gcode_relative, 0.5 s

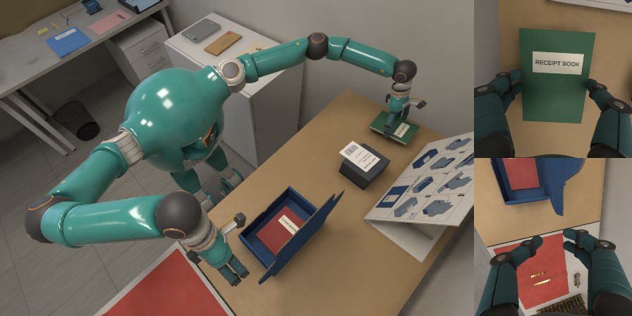R 584 -204 1086, 25 5 -97, 96 -10 25, 31, tips 0 -25 146, 12 23 147, -12 24 147. L 595 604 843, 24 2 -97, 6 -100 0, 99, tips 0 61 146, 12 -55 146, -12 -56 146. Base. Camera 727 -208 1678, -48 28 -83, 67 73 -14

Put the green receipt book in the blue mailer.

T1 G91 G1 X0.0 Y0.0 Z0.0 A0.0 B0.0 C0.0 S31.3
T2 G91 G1 X-16.2 Y-69.2 Z61.6 A-0.2 B0.1 C10.2 S84.3
T2 M100 (thumb) 0.0 -1.0 -0.1
T2 M100 (index) 0.0 -1.4 0.9
T2 M100 (middle) 0.0 -1.4 0.4
